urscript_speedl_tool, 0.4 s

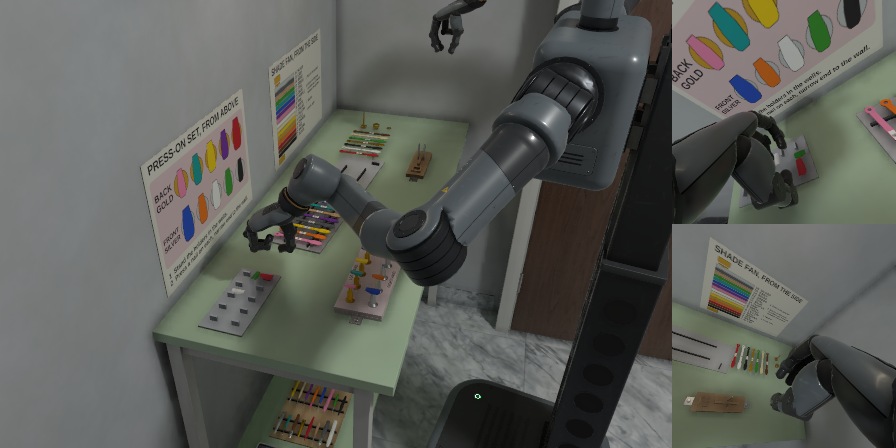R 294 438 1566, 1 100 0, -75 0 66, 22, tips 17 28 124, 25 66 125, 6 66 124, -13 40 66. L -141 708 997, 1 100 0, 99 -1 -13, 17, tips 17 -23 108, 26 -69 109, 6 -44 75, -13 -40 66. Base. Camera 790, 0 54 84, 100 0 0

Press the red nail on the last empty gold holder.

speedl(in_tool([0.000, 0.000, 0.000, 0.00, 0.00, 0.00]), a=5) # right
rq_move(197) # right
set_thumb([0.000, 0.000, 0.000]) # right
set_index([0.000, 0.000, 0.000]) # right
set_middle([0.000, 0.000, 0.000]) # right
set_ring([0.000, 0.000, 0.000]) # right
speedl(in_tool([-0.010, -0.032, 0.084, 0.00, 0.00, 0.00]), a=5) # left
rq_move(209) # left
set_thumb([0.000, 0.000, 0.000]) # left
set_index([0.000, 0.000, 0.000]) # left
set_middle([0.000, 0.000, 0.000]) # left
set_ring([0.000, 0.000, 0.000]) # left
set_base([0.000, 0.000, 0.000])
